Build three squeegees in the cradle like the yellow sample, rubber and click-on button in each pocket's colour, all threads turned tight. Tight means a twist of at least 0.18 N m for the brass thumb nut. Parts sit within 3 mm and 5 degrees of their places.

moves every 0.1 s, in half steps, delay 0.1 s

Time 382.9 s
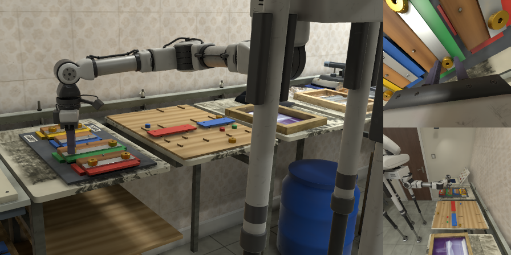C517 R412610551501600501520501402033e496541582

R500500500500508500467
R500500500500518500500
R500500500500554500500e500498500
R500500500500590500500
R500500500500612500500e500502500
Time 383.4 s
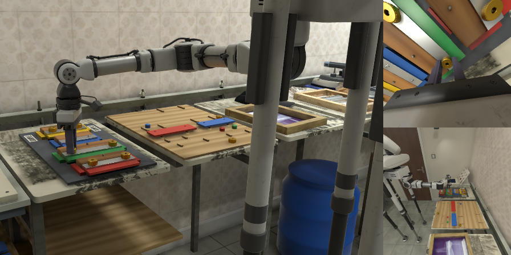C517 R412610551501600501485501401025e497541582

R500500500500616500500
R500500500500616500500
R500500500500616500500e504510500
R500500500500616500500
R500500500500616500500e502504500
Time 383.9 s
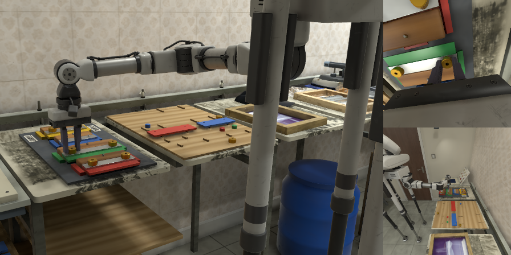C517 R412610551501600501408501460025e497544582

R500500500500616500500
R500500502500616500500
R500500502500616500500e498510498
R500500502500616500500
R500500502500616500500e498508498
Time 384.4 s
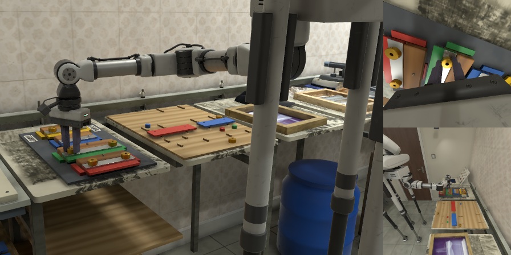C517 R412610551501600501418500557025e497546581

R500500502500616500500
R500500502500616500500e500510498
R500500502500616500500
R500500502500616500500e500510498
R500500502500616500500
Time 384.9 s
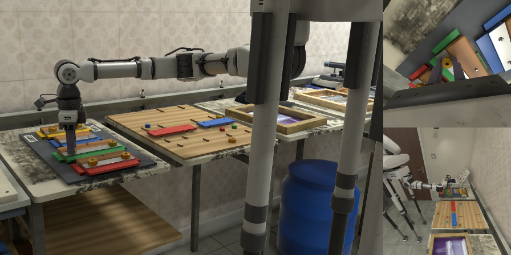C517 R412610551501600501506499600025e497549581

R500500502500616500500
R500500502500616500500e502514498
R500500502500618500500
R500500502500616500500
R500500502500616500500e502516496
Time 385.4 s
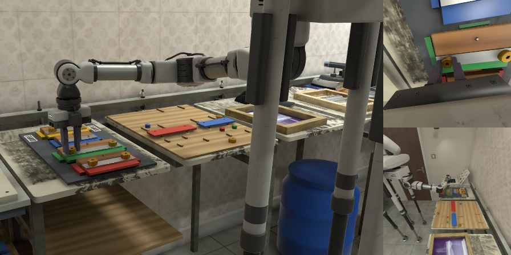C517 R412611551501600500588499548025e498554580

R500500502500612500500
R500500500500472500500
hold
hold
hold
